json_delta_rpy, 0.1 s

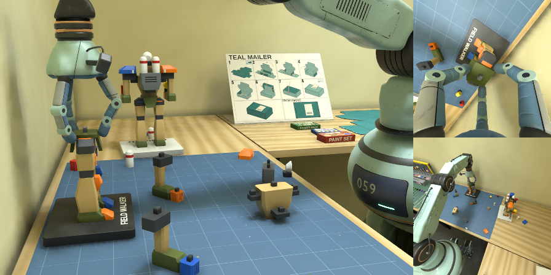R 653 -111 950, -1 1 -100, 97 -25 -1, 51, tips 0 -33 146, 29 17 147, -29 17 146. Base. Camera 776 585 1099, -45 -86 -23, -89 46 0

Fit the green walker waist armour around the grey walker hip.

{"arm": {"position": {"x": -0.8, "y": 0.5, "z": 1.2}, "grip": 0.48, "thumb": {"thumb_x": 0.0, "thumb_y": -1.2, "thumb_z": -0.1}, "middle": {"middle_x": -0.8, "middle_y": 1.4, "middle_z": -0.1}}}
